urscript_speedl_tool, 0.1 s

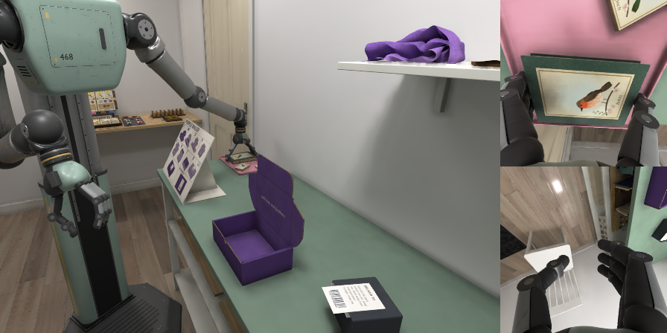R -373 368 595, 35 91 -24, 93 -30 22, 44, tips 0 -32 145, 23 30 147, 0 30 147, -23 30 147. L -55 571 1635, 0 100 1, -90 1 -44, 126, tips 0 85 139, 23 -84 140, 0 -84 141, -23 -84 141. Base. Camera 591, 0 36 93, 100 1 0

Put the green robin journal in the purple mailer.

speedl(in_tool([0.000, 0.000, 0.000, 0.00, 0.00, 0.00]), a=5) # right
rq_move(166) # right
set_thumb([0.000, 0.000, 0.000]) # right
set_index([0.000, 0.000, 0.000]) # right
set_middle([0.000, 0.000, 0.000]) # right
set_ring([0.000, 0.000, 0.000]) # right
speedl(in_tool([-0.002, -0.002, -0.022, 0.00, 0.00, 0.00]), a=5) # left
rq_move(0) # left
set_thumb([0.000, 0.000, 0.000]) # left
set_index([0.000, 0.000, 0.000]) # left
set_middle([0.000, 0.000, 0.000]) # left
set_ring([0.000, 0.000, 0.000]) # left
set_base([0.000, 0.000, 0.00])
